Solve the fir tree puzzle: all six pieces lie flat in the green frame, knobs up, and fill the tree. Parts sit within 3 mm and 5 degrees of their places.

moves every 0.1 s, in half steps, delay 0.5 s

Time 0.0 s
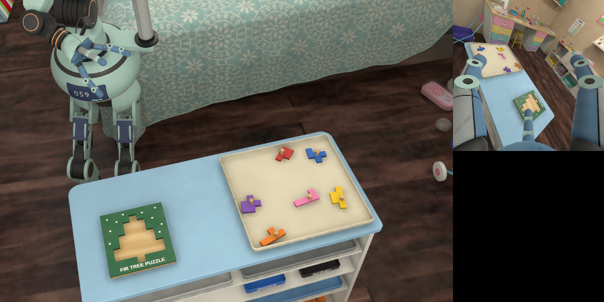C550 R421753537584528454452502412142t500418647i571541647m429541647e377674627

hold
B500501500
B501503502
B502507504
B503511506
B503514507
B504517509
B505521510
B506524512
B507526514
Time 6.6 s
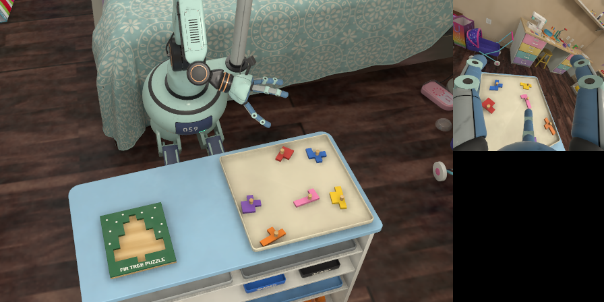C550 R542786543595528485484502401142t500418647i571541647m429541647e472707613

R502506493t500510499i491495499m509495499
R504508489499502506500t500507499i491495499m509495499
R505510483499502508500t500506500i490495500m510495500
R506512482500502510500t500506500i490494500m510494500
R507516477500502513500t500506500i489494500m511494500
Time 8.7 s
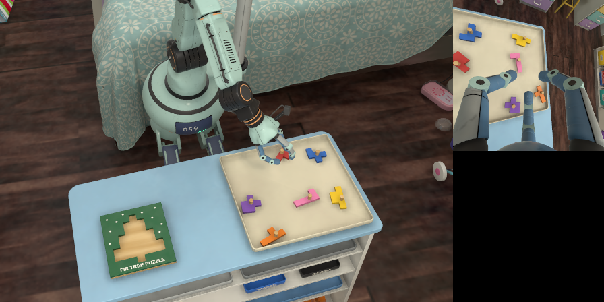C550 R549814506556581483479493402038t500471646i522513646m478513646e482714583

R498548440507502528500
R496548441509502527500
R495550443509502527500
R496552444507502525500
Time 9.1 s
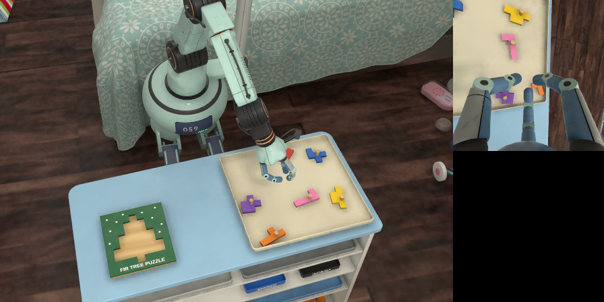C550 R549824494538592487480494402014t500481643i511507641m489507642e490723569

R496552447508500522500
R495550455508500519500
R494546464505500516500
R497542474503500510500
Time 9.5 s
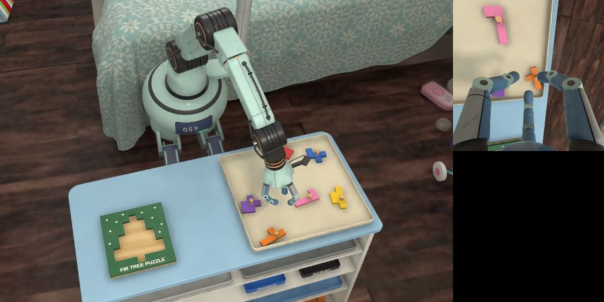C550 R547834481518598493480497402036t500474647i522513646m478513646e498736555

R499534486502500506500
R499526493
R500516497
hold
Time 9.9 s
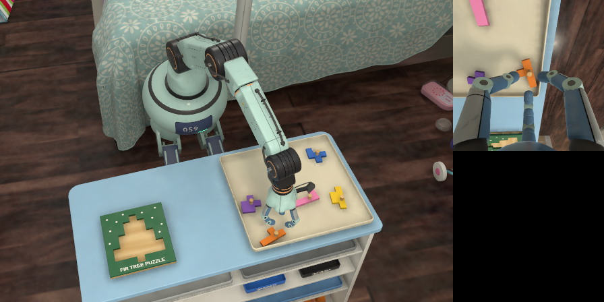C550 R546846471503600499480500402036t500474647i522513646m478513646e505754544

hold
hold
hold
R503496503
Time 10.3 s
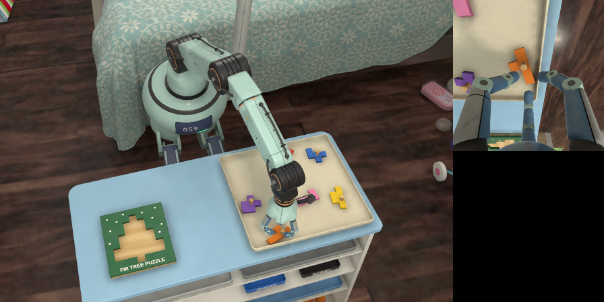C550 R546851469500600500480500402036t500474647i522513646m478513646e507760542

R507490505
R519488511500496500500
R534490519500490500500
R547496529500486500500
